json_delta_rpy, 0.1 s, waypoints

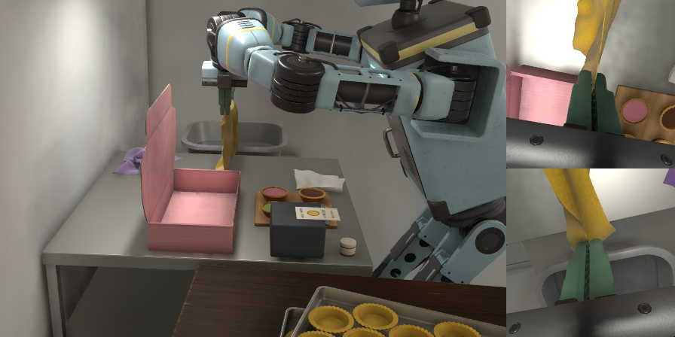R 540 -202 190, 1 8 -100, 100 -1 1, 1. L 539 27 211, 0 -21 -98, -100 2 -1, 2. Base. Camera 460 1450 580, 0 -94 -35, -100 -1 3

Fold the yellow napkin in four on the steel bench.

{"right": {"position": {"x": -29.3, "y": -0.9, "z": -15.8}, "rotation": {"roll": 0.6, "pitch": 0.1, "yaw": -0.1}, "grip": 0.00}, "left": {"position": {"x": -30.7, "y": 1.0, "z": -15.4}, "rotation": {"roll": -0.2, "pitch": 0.3, "yaw": -0.2}}, "base": {"forward": -0.4, "left": -0.2, "turn_left": 0.0}}
